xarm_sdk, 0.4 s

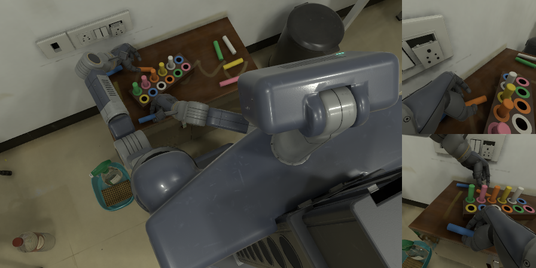R 414 149 413, 3 50 -86, 100 -7 0, 6, tips 15 32 125, 15 63 126, 6 43 74, -10 41 66, -22 39 60. L 612 124 449, -21 -46 -86, -90 43 -1, 17, tips 15 -25 124, 15 -70 126, 7 -44 74, -10 -41 66, -22 -39 59. Base. Camera -32 219 1479, 28 -17 -95, -43 -90 4
right.set_servo_cartesian([413.9, 148.7, 412.6, -179.7, -30.1, 86.0])
right.set_gripper_position(53)
right.move_thumb(15.1, 31.9, 124.6)
right.move_index(15.2, 62.5, 126.2)
right.move_middle(6.5, 43.4, 73.8)
right.move_ring(-10.1, 40.5, 66.2)
right.move_little(-21.6, 39.1, 59.7)
left.set_servo_cartesian([612.1, 124.0, 449.4, -179.7, -30.4, -115.5])
left.set_gripper_position(149)
left.move_thumb(15.2, -24.7, 124.2)
left.move_index(14.9, -69.5, 125.6)
left.move_middle(6.6, -43.5, 74.4)
left.move_ring(-10.1, -40.6, 65.9)
left.move_little(-21.8, -39.3, 59.1)
base.move(0.0, 0.0, 0.0)

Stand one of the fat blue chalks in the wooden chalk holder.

right.set_servo_cartesian([413.8, 148.8, 412.8, -179.8, -30.1, 86.0])
right.set_gripper_position(0)
right.move_thumb(15.9, 41.3, 121.8)
right.move_index(16.4, 53.0, 123.4)
right.move_middle(6.5, 43.4, 70.8)
right.move_ring(-10.1, 40.6, 63.2)
right.move_little(-20.6, 39.1, 56.7)
left.set_servo_cartesian([615.9, 124.5, 441.9, -179.8, -30.3, -115.2])
left.set_gripper_position(151)
left.move_thumb(15.4, -24.9, 124.2)
left.move_index(15.1, -69.1, 125.6)
left.move_middle(6.6, -43.5, 74.5)
left.move_ring(-10.1, -40.6, 66.1)
left.move_little(-21.5, -39.3, 59.2)
